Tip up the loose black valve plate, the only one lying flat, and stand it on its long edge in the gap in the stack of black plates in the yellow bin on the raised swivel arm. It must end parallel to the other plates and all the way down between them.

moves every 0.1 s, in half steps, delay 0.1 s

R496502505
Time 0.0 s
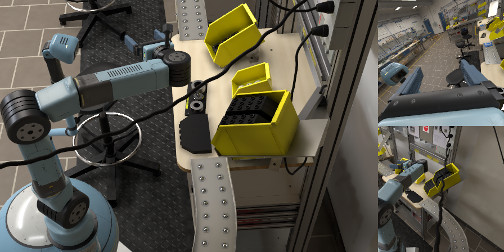C548 R455763586448516584585518549094e385754501

hold
Re480504454
Re485506445
Re485506442
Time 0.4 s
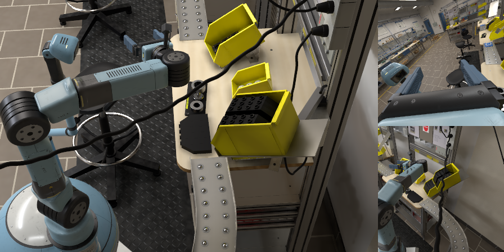C548 R454762585448516584585518549094e385754500

Re486506440
Re487508436
Re489508433
Re490510429
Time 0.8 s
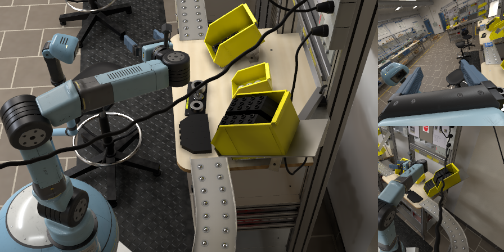C548 R455763586448516584585518549094e387755497

Re492512423
Re495512419
Re496514415
Re500516410
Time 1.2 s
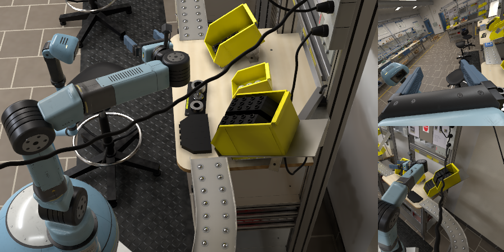C548 R455763586448516584585518549094e389755492

Re502518404
Re505522400
Re509524398
Re513526393
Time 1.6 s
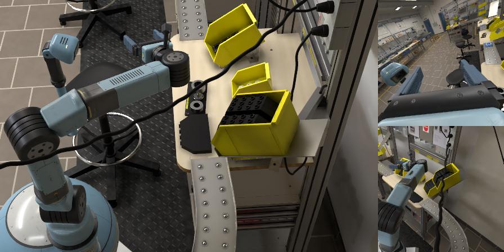C548 R455763586448516584585518549094e393757486

Re514530392
Re519532390
Re523536388
Re524538386
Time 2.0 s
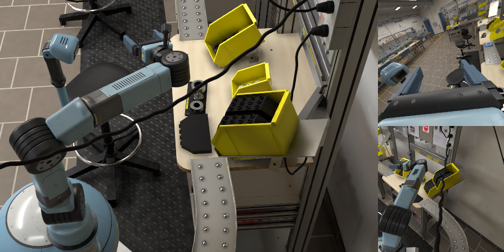C548 R454763586448516584585518549094e399759478

Re524540389
Re526542390
Re527546391
Re528548394
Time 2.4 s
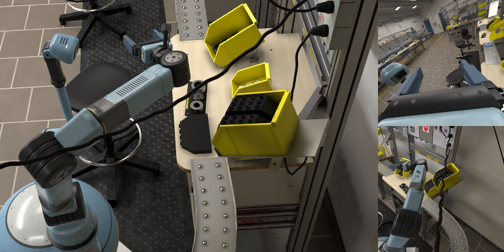C548 R454762585449516584585518549094e406763470

Re528550397
Re527552399
Re527552401
Re527554404
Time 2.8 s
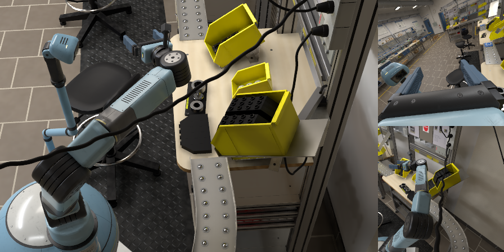C548 R454762585448516584585518549094e415768462

Re526556406
Re525556410
Re524556412
Re524558415
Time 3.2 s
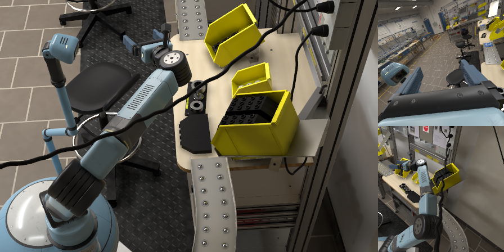C548 R454762585448516584585518549094e425774456

Re525558417
Re523558419
Re521560422
Re521560425
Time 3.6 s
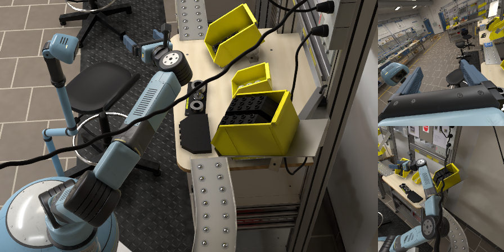C548 R454762585449516584585518549094e434780452

R506504505500500500472e518558425
R508512506499504502500e493544428
R503522515499508502500e465526434
R507538521498516503500
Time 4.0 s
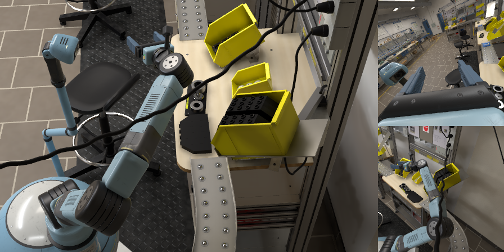C548 R455765586451516586587518546074e438783450

R525548510498526503500
R530558511498532503500
R532566515495536503500e423524416
R533570513496536505500
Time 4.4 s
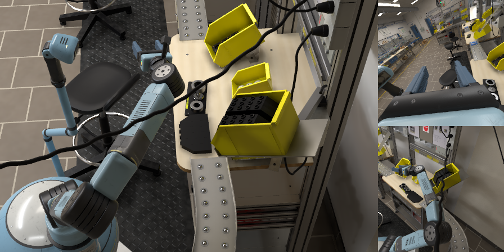C548 R460776588471517594594521525066e428782445

R530570514496536505500
R530570514496538505500
R530570514495538503500
R531570512495536503500e430522440
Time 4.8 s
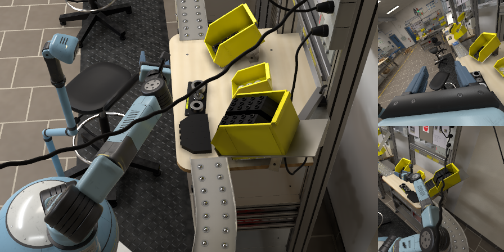C548 R465790590497519598597524498066e419780443

R531568512495536503500
R533570510495536503500
R528570512493536505500
R533570510492534507500
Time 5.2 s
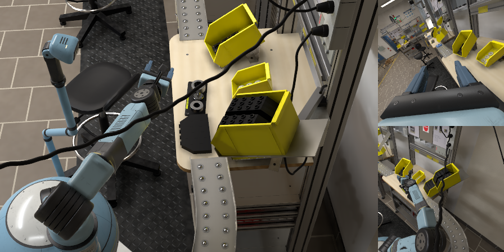C548 R471806591525524594592526469066e415777445

R530572511489534507500
R532572508488536506500
R529572508488536506500
R531572509487534507500
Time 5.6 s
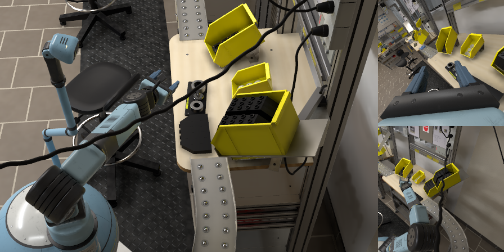C548 R476818592544531584581526448066e409769455

R529574508485534509500
R528574507485534509500e411474532
R528572504485532509500
R525568504484532510500
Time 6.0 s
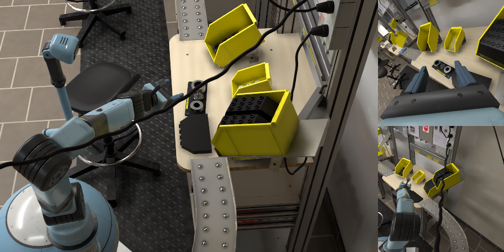C548 R481832592561542568565524427066e398759476

R523566503484532510500
R520564503483532509500
R523562500483532509500
R521562499481530511500
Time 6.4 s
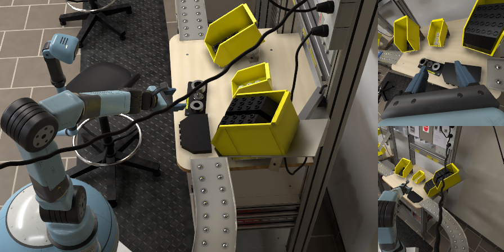C548 R485847592571555544542517411066e389754501

R520560498481530511500
R518558499481532511500
R517560501481532511500
R520568501483530509500
